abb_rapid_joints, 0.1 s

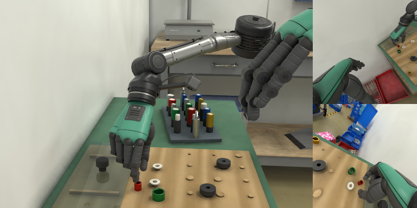R joints 111 13 -106 57 126 -53 -40, 643 38 867, 0 -2 -100, 29 96 -2, 17, tips 15 24 125, 15 70 125, 7 43 74, -10 40 66, -22 39 60. L joints 108 79 -51 122 88 -99 41, 440 295 1094, 0 1 -100, -100 1 0, 96, tips 15 12 123, 21 -106 124, 4 -106 125, -13 -107 122, -28 -104 102. Torso joints 161. Base. Camera 603 702 1227, 1 -95 -31, -100 -1 1
T_ROB_R: MoveAbsJ [111.1,13.1,-105.8,57.0,126.2,-52.9,-40.3], vmax, fine, tool0;
T_ROB_R: g_MoveTo 17.4;
T_ROB_R: Set_thumb [14.9,24.1,124.6];
T_ROB_R: Set_index [15.2,69.8,125.3];
T_ROB_R: Set_middle [6.6,43.1,73.9];
T_ROB_R: Set_ring [-10.1,39.9,66.1];
T_ROB_R: Set_little [-21.7,38.7,59.8];
T_ROB_L: MoveAbsJ [107.6,78.5,-51.4,122.5,88.1,-98.7,41.1], vmax, fine, tool0;
T_ROB_L: g_MoveTo 96.0;
T_ROB_L: Set_thumb [15.1,12.0,123.1];
T_ROB_L: Set_index [21.1,-105.7,124.2];
T_ROB_L: Set_middle [4.0,-106.2,125.3];
T_ROB_L: Set_ring [-12.5,-106.9,121.5];
T_ROB_L: Set_little [-28.1,-104.4,102.2];
Set_torso [161.3];
Set_base [0.0,0.0,0.0];

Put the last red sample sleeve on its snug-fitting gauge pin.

T_ROB_R: MoveAbsJ [110.3,11.5,-105.5,55.1,125.8,-52.5,-40.3], vmax, fine, tool0;
T_ROB_R: g_MoveTo 17.5;
T_ROB_R: Set_thumb [14.9,24.2,124.6];
T_ROB_R: Set_index [14.6,70.0,125.5];
T_ROB_R: Set_middle [6.6,43.5,73.8];
T_ROB_R: Set_ring [-10.2,39.8,66.0];
T_ROB_R: Set_little [-21.4,38.6,59.8];
